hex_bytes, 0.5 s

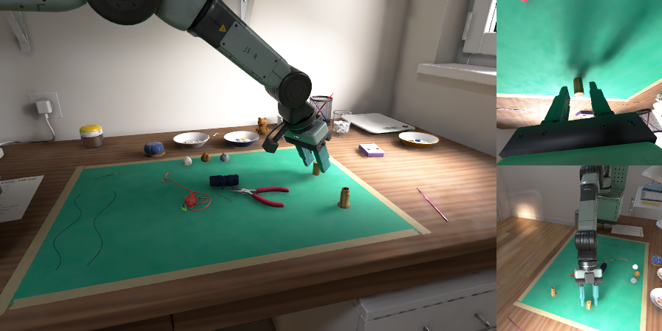R 160 295 700, 38 87 32, -64 0 77, 38. Camera 327, 0 40 92, 100 1 0

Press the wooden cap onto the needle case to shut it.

80F803829800800800FEB
